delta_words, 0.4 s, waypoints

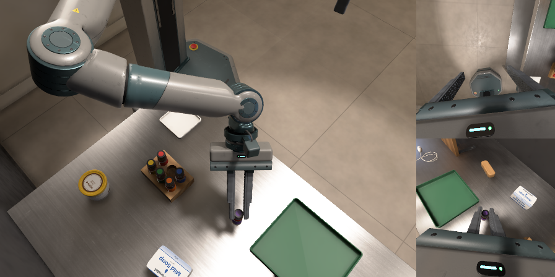R 67 758 221, 1 77 -64, -100 0 -1, 21. L 329 518 669, 0 100 0, -55 0 -83, 128. Camera 841, 0 88 48, 100 0 0

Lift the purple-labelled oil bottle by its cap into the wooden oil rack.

R left 30 up 76 away 25 tipaway 0 close 21 L right 0 tipaway 0
